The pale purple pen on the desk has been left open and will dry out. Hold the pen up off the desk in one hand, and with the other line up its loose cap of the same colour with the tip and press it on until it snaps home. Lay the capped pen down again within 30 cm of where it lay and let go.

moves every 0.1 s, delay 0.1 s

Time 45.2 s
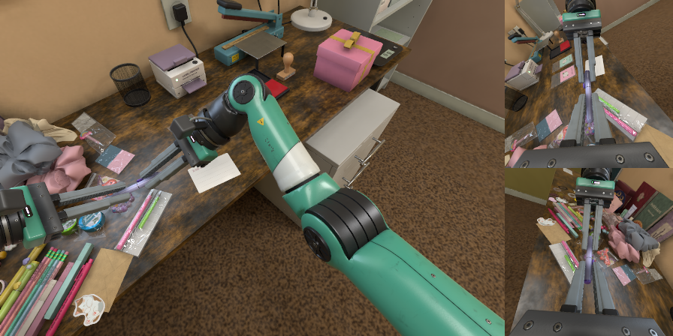C555 R450598311421554471449468579013e531578281 L442598306559554560551532421011e440577222

L499500499
hold
hold
R501500501500500499522
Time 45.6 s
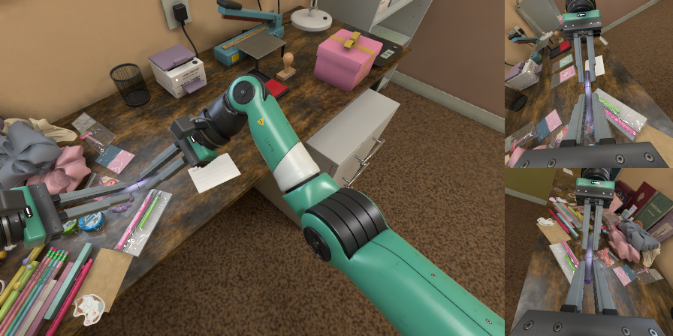C555 R450598311421554471449468579013e531578281 L442598306559554560551532421011e440577222

hold
hold
hold
R501499501 L499500499
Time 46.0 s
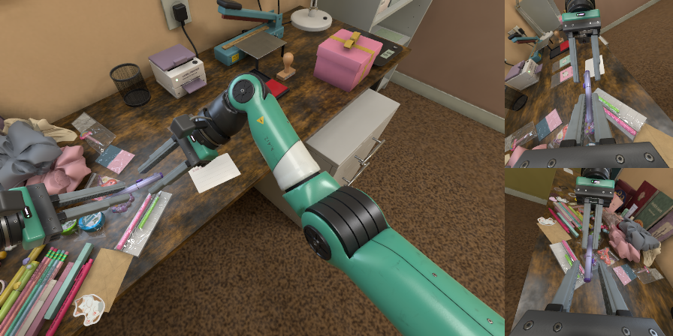C555 R450598311421555471448468579035e531577281 L442598306559554560551532421011e440577222

R507496501 L495500497500499500500
R515492501 L489499494499498499500
R519490500 L483499491498493498500
R519490500 L478499489497488496500
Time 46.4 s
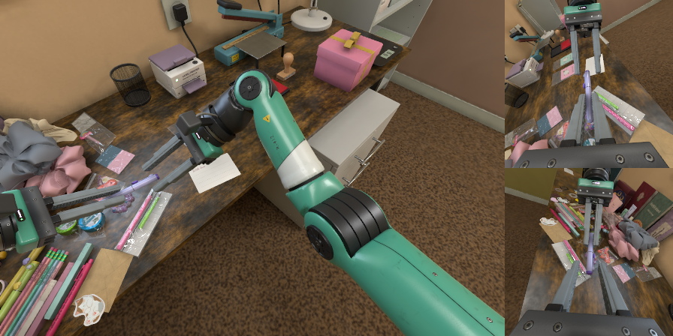C555 R454596312421555471448468580035e533580282 L438598304557555561554531422011e439578221

R517490500 L471499486496483494500
R516491500 L465499484496481493500
R513493500500500500500 L460499482495480492500
R510494500 L457501481495480493500
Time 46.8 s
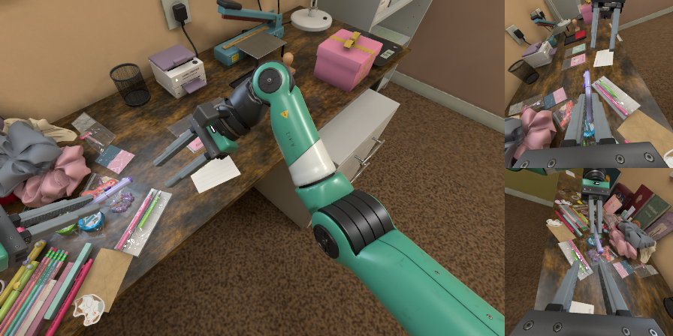C555 R460592312421555471449468580035e536582282 L426597298546554570573522435011e435585214

L456503480495480493500
R503498500 L455504480495480493500
L456507481495480493500
L458510482495480493500
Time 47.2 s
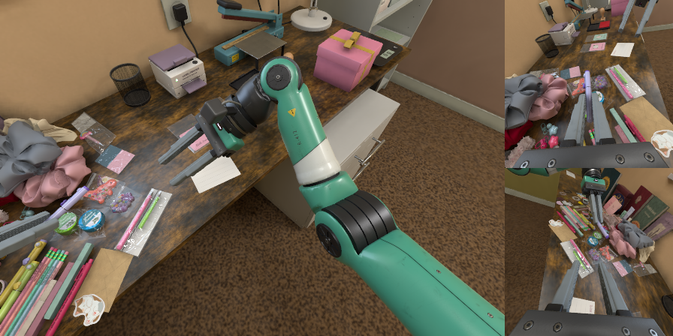C555 R462591312421555471449468580035e536582283 L410599291532555577589510455011e431588208

L461514483495480493500
L464518484496480493500
L469526487497486495500
L474532489498492498500
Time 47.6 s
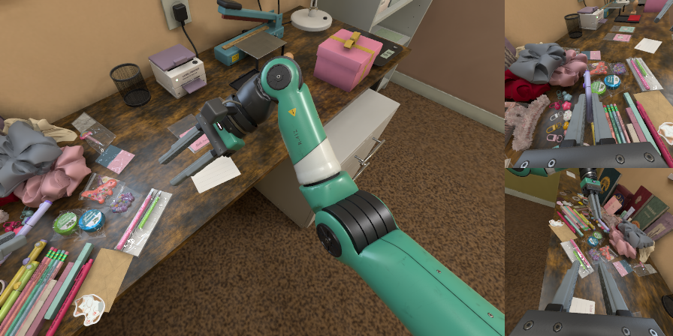C555 R462591312421555471449468580035e536582283 L396605285519557580597500477011e429592203

L483529493
L491521496
L498512499
L500508500500500500500
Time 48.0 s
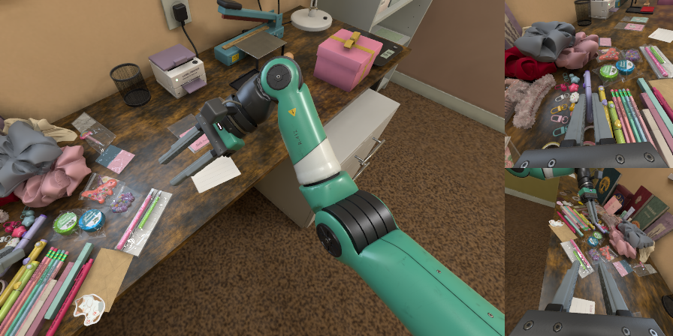C555 R462591312421555471449468580035e536582283 L391614283517558580598500480011e429593201

L500504500
hold
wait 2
L500500500500500500510
L500500500500500500505
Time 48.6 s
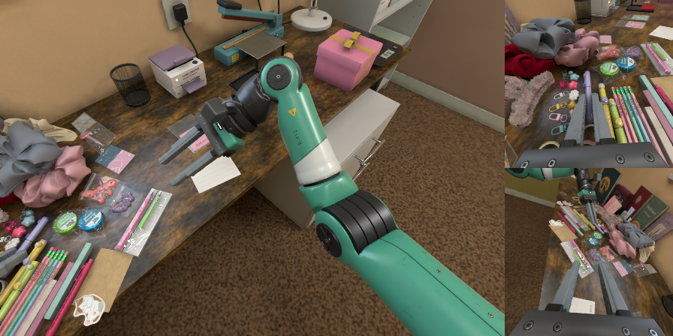C555 R462591312421555471449468580035e536582283 L391615283517558580598500480011e429593201

hold
hold
L500498500
L500492499
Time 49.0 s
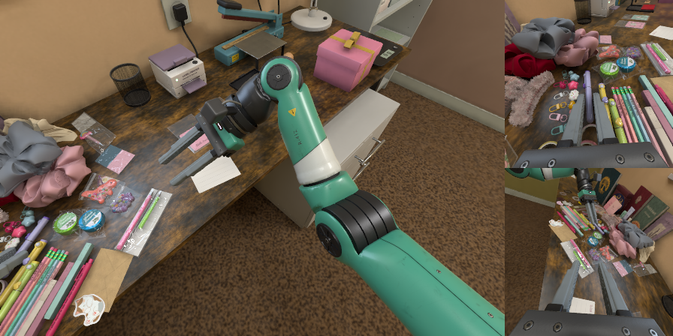C555 R462591312421555471449468580035e536582283 L391615283517558580598500480016e429593201

L500484498500500500534
L499473494
L497465489
L496462484
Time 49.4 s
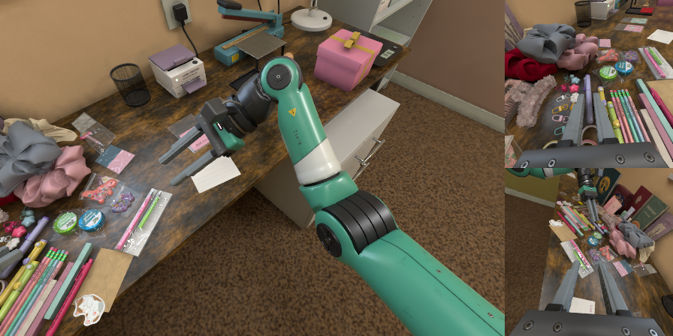C555 R462591312421555471449468580035e536582283 L391608281517558580598500480028e427591200

L496464480
L496471481
L497479484
L498488491
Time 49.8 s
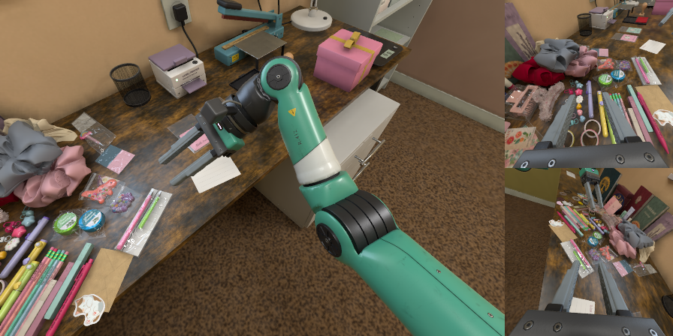C555 R462591312421555471449468580035e536582283 L390596275517558580598500480050e424587198

hold
hold
hold
hold
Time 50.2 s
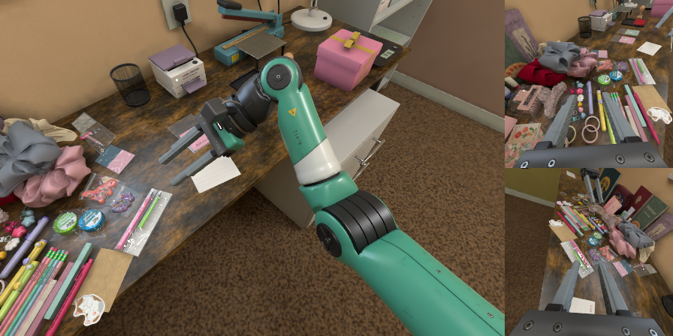C555 R462591312421555471449468580035e536582283 L389594273517558580598500480050e424587198

hold
hold
hold
hold
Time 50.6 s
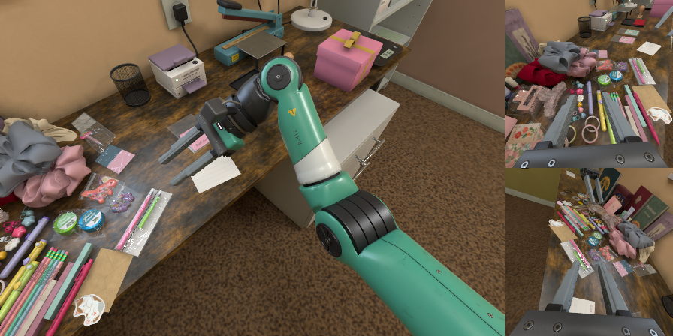C555 R462591312421555471449468580035e536582283 L389594273517558580598500480050e424587198

hold
hold
hold
hold
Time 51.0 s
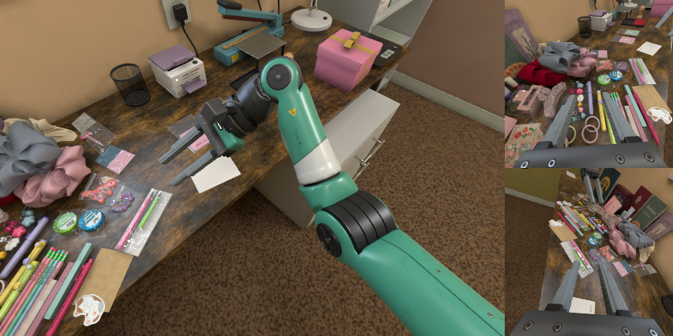C555 R462591312421555471449468580035e536582283 L389594273517558580598500480050e424587198

done
